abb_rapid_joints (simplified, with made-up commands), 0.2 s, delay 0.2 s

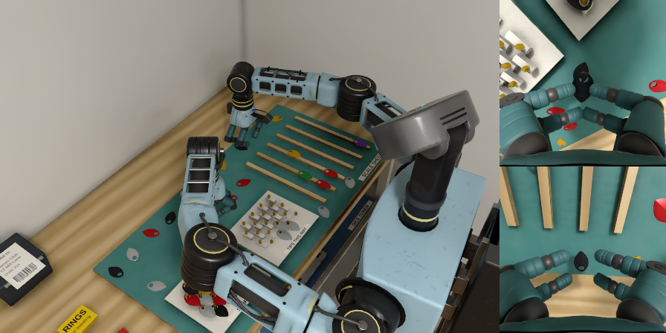R joints 89 38 -89 54 90 -92 -72, 599 -322 40, -4 1 -100, 3 100 1, 27, tips 19 -22 109, 19 22 109, -19 22 109, -19 -22 109. L joints 98 4 -101 65 -79 83 102, 530 -24 55, 3 -2 -100, 75 67 1, 15, tips 19 15 109, 19 -16 108, -19 -6 108, -19 7 108. Torso joints 637. Base. Camera 6 647 1023, 37 -62 -69, -87 -50 -2
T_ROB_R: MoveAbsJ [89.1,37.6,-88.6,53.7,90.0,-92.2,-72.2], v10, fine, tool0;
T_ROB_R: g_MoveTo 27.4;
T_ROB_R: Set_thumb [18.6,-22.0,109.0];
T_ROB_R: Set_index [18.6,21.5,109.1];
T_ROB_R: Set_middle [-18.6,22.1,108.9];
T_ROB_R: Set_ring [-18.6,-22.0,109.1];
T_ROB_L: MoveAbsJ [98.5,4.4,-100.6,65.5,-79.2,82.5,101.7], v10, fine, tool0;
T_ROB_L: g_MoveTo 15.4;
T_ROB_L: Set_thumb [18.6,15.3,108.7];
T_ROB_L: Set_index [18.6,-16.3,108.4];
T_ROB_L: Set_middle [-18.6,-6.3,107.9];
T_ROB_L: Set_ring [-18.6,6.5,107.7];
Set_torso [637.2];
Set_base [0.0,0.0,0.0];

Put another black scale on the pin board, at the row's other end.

T_ROB_R: MoveAbsJ [88.5,36.6,-89.3,51.7,89.5,-90.8,-73.8], v40, fine, tool0;
T_ROB_R: g_MoveTo 27.2;
T_ROB_R: Set_thumb [18.6,-21.2,108.8];
T_ROB_R: Set_index [18.6,21.6,108.6];
T_ROB_R: Set_middle [-18.6,21.5,108.8];
T_ROB_R: Set_ring [-18.6,-22.1,109.0];
T_ROB_L: MoveAbsJ [99.8,8.9,-99.2,84.1,-79.1,81.9,66.5], v400, fine, tool0;
T_ROB_L: g_MoveTo 0.6;
T_ROB_L: Set_thumb [18.5,13.4,107.3];
T_ROB_L: Set_index [18.6,-12.5,106.2];
T_ROB_L: Set_middle [-18.6,-4.6,106.4];
T_ROB_L: Set_ring [-18.6,5.1,106.0];
Set_torso [636.1];
Set_base [-0.2,0.3,0.0];
